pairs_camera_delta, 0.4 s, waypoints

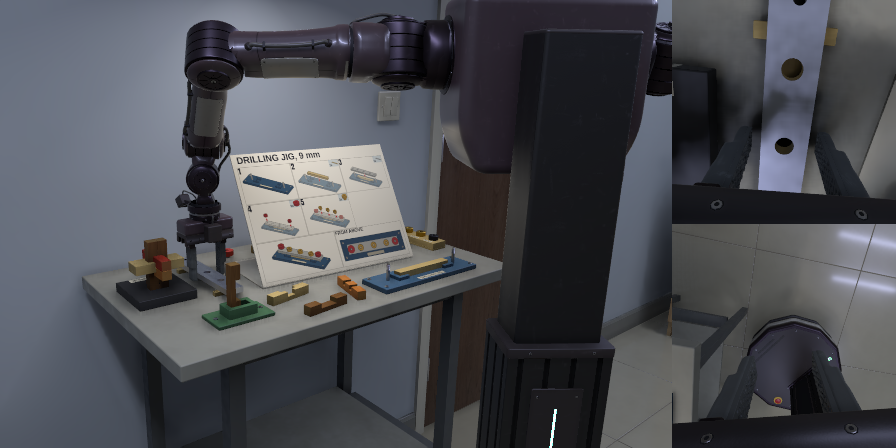R 575 -28 1388, -2 96 26, 81 17 -56, 47. L -280 104 1330, -2 97 26, 77 -15 62, 54. Base. Camera 1322, 2 -97 -26

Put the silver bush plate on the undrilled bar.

R: position x=+0 y=+0 z=+0 rotation rx=+0.0 ry=+0.0 rz=+0.1 | L: position x=+0 y=+0 z=+1 rotation rx=-0.1 ry=+0.0 rz=-0.1 grip=-40
